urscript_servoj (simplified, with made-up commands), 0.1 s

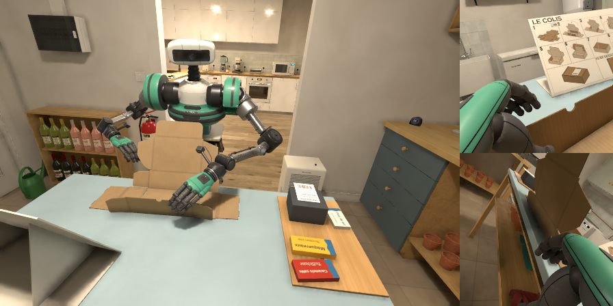R joints -42 41 38 133 105 -65 -68, 298 -259 846, 16 31 -94, 41 84 35, 78, tips 15 3 124, 21 95 125, 4 97 125, -12 96 121, -28 98 106. L joints 44 44 -47 98 51 -24 36, 614 79 873, 27 -60 -76, -89 14 -43, 59, tips 15 -9 124, 21 -81 125, 4 -85 125, -13 -85 121, -28 -92 108. Torso joints 219. Base. Camera 1177 303 1341, -90 -8 -43, -11 99 4
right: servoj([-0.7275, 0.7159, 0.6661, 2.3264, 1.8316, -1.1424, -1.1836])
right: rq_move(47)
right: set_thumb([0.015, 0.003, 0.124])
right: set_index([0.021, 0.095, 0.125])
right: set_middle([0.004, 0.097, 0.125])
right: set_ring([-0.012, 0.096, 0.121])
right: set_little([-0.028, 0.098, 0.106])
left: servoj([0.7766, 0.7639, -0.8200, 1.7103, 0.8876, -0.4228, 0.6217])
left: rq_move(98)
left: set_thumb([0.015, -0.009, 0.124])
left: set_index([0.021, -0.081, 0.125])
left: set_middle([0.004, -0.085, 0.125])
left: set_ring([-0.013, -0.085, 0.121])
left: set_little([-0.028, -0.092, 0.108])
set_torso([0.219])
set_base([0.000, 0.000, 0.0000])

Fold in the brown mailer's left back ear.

right: servoj([-0.6390, 0.7249, 0.5967, 2.2368, 1.9516, -1.2075, -1.3425])
right: rq_move(77)
right: set_thumb([0.015, 0.010, 0.124])
right: set_index([0.021, 0.089, 0.125])
right: set_middle([0.004, 0.092, 0.125])
right: set_ring([-0.012, 0.090, 0.121])
right: set_little([-0.028, 0.097, 0.106])
left: servoj([0.7360, 0.7548, -0.8280, 1.6920, 0.8657, -0.3788, 0.6111])
left: rq_move(151)
left: set_thumb([0.015, -0.020, 0.124])
left: set_index([0.021, -0.073, 0.125])
left: set_middle([0.004, -0.073, 0.125])
left: set_ring([-0.013, -0.073, 0.121])
left: set_little([-0.028, -0.078, 0.109])
set_base([0.000, 0.000, 0.0001])
